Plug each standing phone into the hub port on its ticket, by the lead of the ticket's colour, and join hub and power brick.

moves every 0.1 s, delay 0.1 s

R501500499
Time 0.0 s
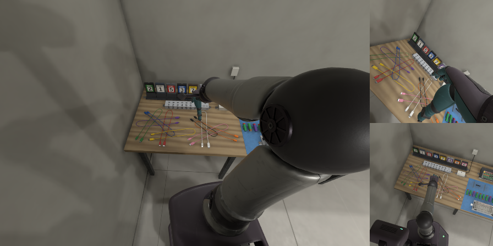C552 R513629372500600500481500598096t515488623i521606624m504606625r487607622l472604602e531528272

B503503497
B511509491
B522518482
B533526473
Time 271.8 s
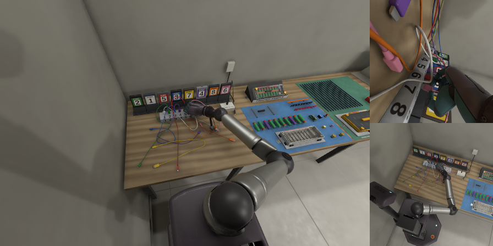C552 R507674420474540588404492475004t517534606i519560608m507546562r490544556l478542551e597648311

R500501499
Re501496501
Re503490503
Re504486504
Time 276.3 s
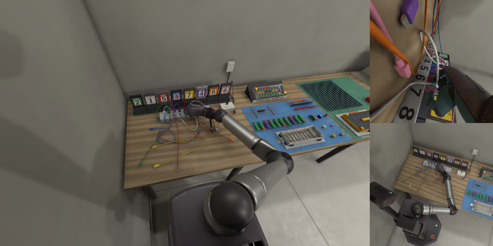C552 R507677420472542587404488475004t516535606i519561609m507546562r490544556l478542551e597648312

hold
R500505501
R499504501
R499502501
R498501501
R497501501
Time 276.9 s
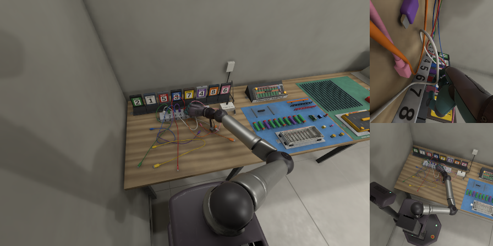C552 R507677420473542587404488475004t515535606i519561609m507546562r490544556l478542551e597648312

R497501501500500500500
hold
R497501500
hold
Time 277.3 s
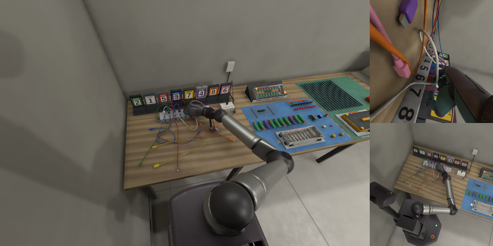C552 R507677420472542586404488475004t516534606i519560609m507546562r490544556l478542551e597647312

hold
R499500499
hold
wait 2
R500499499
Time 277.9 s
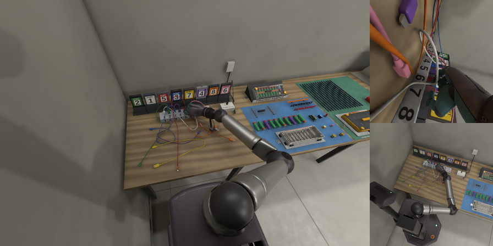C552 R507677420472542586404488475004t516534606i519561609m507546562r490544556l478542551e597647311

hold
hold
hold
Rt506524485i504476483
R498500500t503512494i502487493
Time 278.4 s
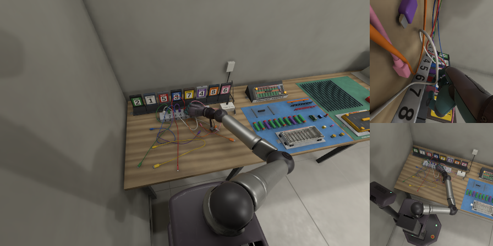C552 R507677420473542586404488475004t516534606i519561609m507546562r490544556l478542551e597647311

R497500500t500499500i499500500
R497501501t499497500i499502500
Rt500495501i499505500
Rt500496500i500505500
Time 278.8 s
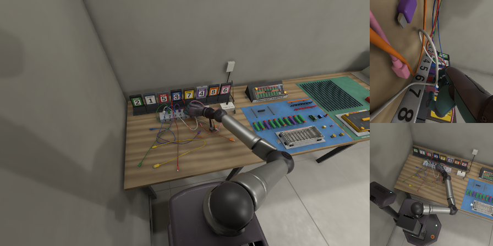C552 R507677420472542586404488475006t515532606i519561608m507546562r490544556l478542551e597647312

R498500500i500505501
hold
Ri499505502
hold
Ri499505502
R498497500500501499500i499505502
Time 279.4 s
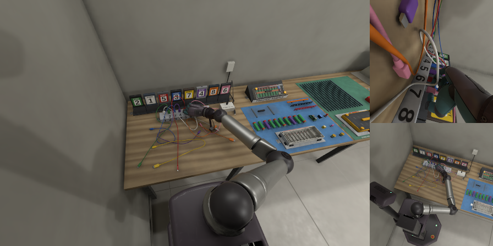C552 R506677420472542586404488475011t515529606i519564608m507546562r490544556l478542551e597648312

R498494501501502497500i499505502
R497490501502503495500i499505502
R497487502503504493500
R497486503503505492500i499505503
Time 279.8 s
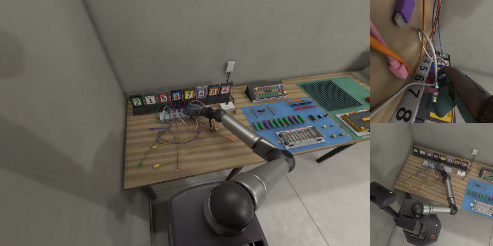C552 R506676420474542587403491476011t515529606i519565608m507546562r490544556l478542551e598644313

R497486503503505493500
R497490502502504495500i500504502
Rt501500500i500502500m500499504r500499502l500499501
Ri499501500m500499505r500500503
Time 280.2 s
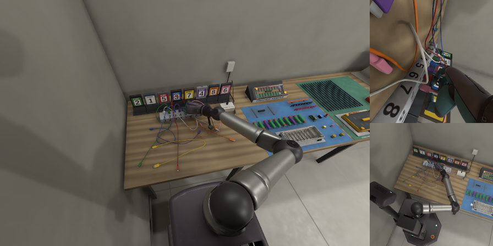C552 R506672421481541589402499480013t515529606i518568610m507546562r490544556l478542551e599632317

Rt501500500i498500499m500498507r500498505l501498505
Rt501500500i498499499m500499507r500497506l501499503
Rt501500500r500498505l501498504
Ri499499499m499500504r500499505l501499504
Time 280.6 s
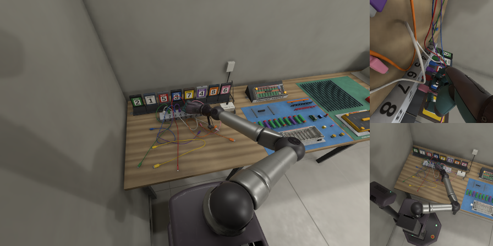C552 R506672421482541589402500481012t516529606i517568609m507543570r490541561l478540555e599629317

Rt501504500i501494499r500500503l500500504
Rl500500503
hold
Ri500495500
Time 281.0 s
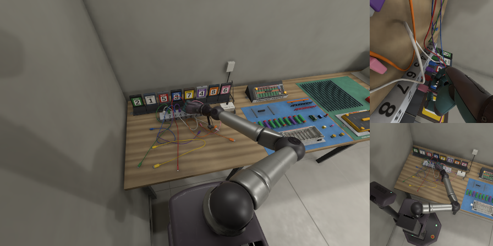C552 R506671421482541590402500481007t518531606i518564608m506543574r490540566l478539559e600629317

Rt500501500i500495500
Rt500497500i501494500
Rt500501499i501496498
Rt501509496i502489494m500500498r500500498l501501498
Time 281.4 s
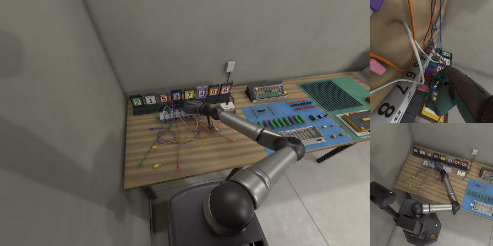C552 R505671421482541590402499481006t518532606i518561609m506543574r490540566l478539560e600629317

Rt500504500i500499499m501500500r500499500l501500500
Rt499502501m500500501r500500501
Rt499500502r500500501l500500501
Rt500501501
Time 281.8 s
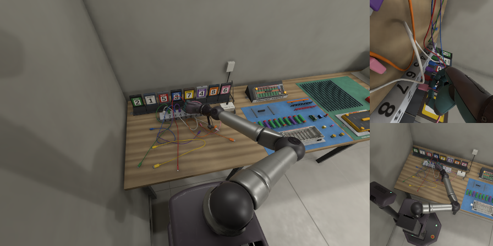C552 R506671421482541590402499481000t518537606i519558607m506543574r490540566l479539559e600629317

Rt500502500
Rt500504500
hold
Rt500503500
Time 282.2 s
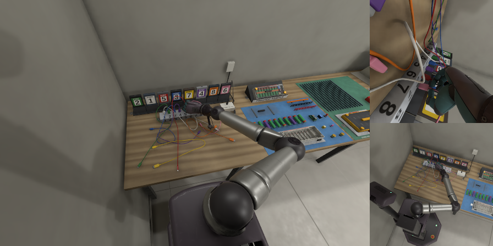C552 R506671421482541589402499481000t517539607i519559607m506543575r490540566l479539560e600629317

Rt500504500
hold
R499503500t500504499
R499506499t500504499
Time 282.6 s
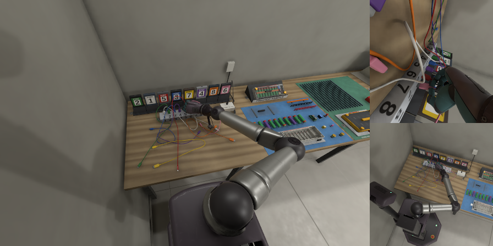C552 R506671421482541589402499481000t517542607i519559608m506543575r490540566l479539560e599629317

R500509499t501502498i500498499
R500510499500500499500t502509493i502490495m500500497r500500498l500500498
R500510500t504516488i503484490r500500497
R500510500t505518487i503482489m500500497r500500497l501500497
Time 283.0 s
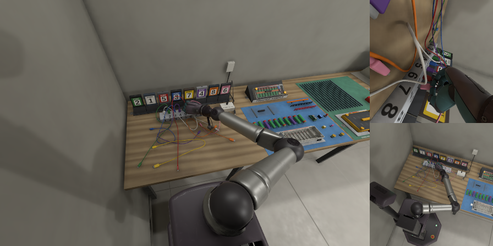C552 R506672421482541590402499481000t516545605i519558606m506543574r490540566l479539559e599631317

R501511500i503484491m500500497r500500497
R502512500m500500497r500500497l501501497
Rm500500497r500500497
R502512501m500500497r500500497l500500498
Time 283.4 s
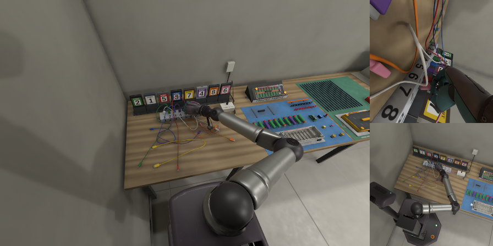C552 R505673421482541590402499481000t516548604i519557605m506544569r490540561l479540555e599631318

R502513501m500500497r500501497l500500498
Rm500500497l500500498
R502513501500500499500m500500497r500501498l500501498
Rr500501498
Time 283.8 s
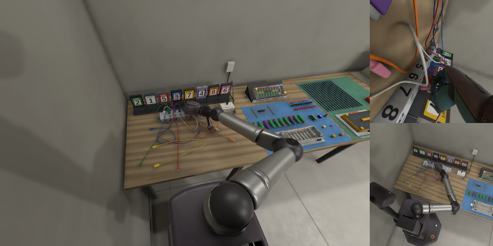C552 R506671416482541590402499481000t516548604i519557605m506544566r490541558l479540553e600629313

Rm500501498l500501499
R502514501r499501499l500501499
Rr499501499
Rr500501499
R502513501r500501499
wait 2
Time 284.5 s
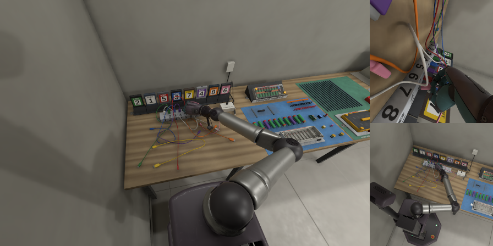C552 R506671416482540590402499481000t516548604i519557605m506545563r490543556l478542551e600629313

R502514501
R502516501
R502517501
R502518501
hold
R502519501
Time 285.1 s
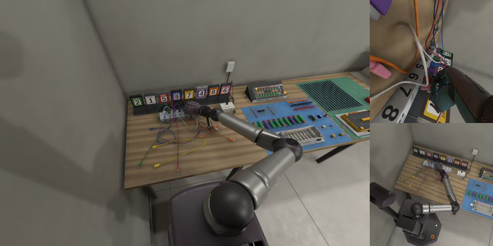C552 R506671416482540590402499481000t516548604i519557605m506545563r490543556l478542551e600629313

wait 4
R501507501
R502511501
R502508501
R502503500
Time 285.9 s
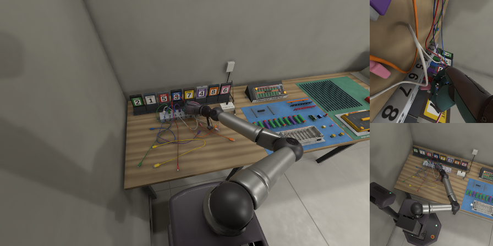C552 R506671416482541590402499481000t516548604i519557605m506545563r490543556l478542551e600628314

R502497500
R502492501
R502489501
R501488500
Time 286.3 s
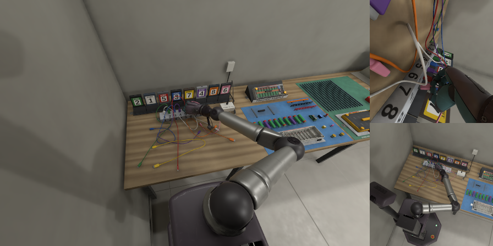C552 R506672421483541589402500481000t516548604i519556605m506545563r490543556l478542551e599629318

R500490499t505515489i503485492
Rt506517487i504484490
Rt505514491i503487493m500501499
Rt504510494i502490496m500501498r500501499l500501499
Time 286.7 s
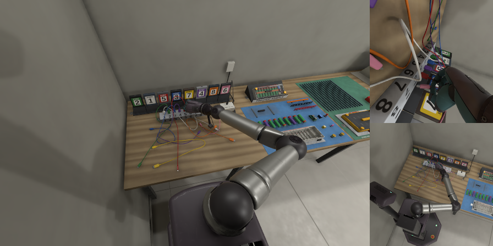C552 R506669421483541590402500481000t516547604i519555606m506545563r490543556l478542551e600627318

Rt503507496i501493497
Rm501500500
Ri500493496l500499500
Rr500500501
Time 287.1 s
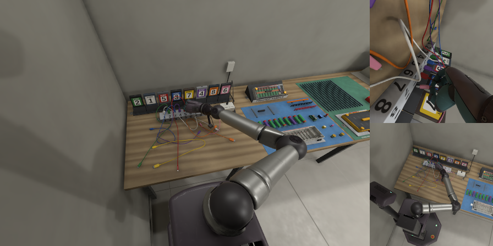C552 R506669421483541590402500481000t516546605i519555607m506546561r490544555l478543550e600626318

R500499499m500500501
R501499499t503509495l501500501
R502499498
R504499497
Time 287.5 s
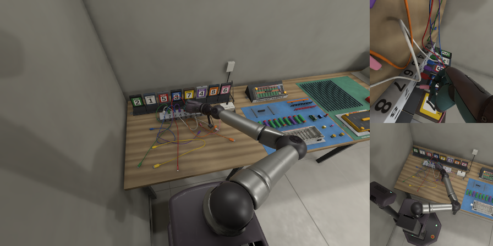C552 R506669421483541590402500481000t516546605i519555607m507546562r490543556l478542550e600627317

R506499496
R509499496
R510499496
R510499496
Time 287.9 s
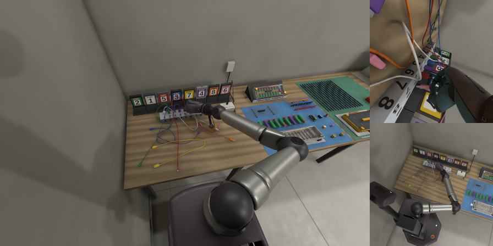C552 R508669420483541590402500481000t516546605i519555607m507546563r490544556l478542551e601627316

R510499496
R510499496
R509499496
R507499496
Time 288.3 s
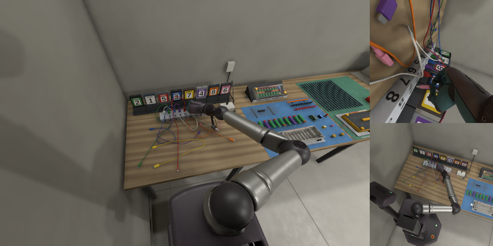C552 R511669419483541590402500481000t516546605i519555607m507546563r490544556l478542551e603629312

R505500497
hold
R501500498
hold
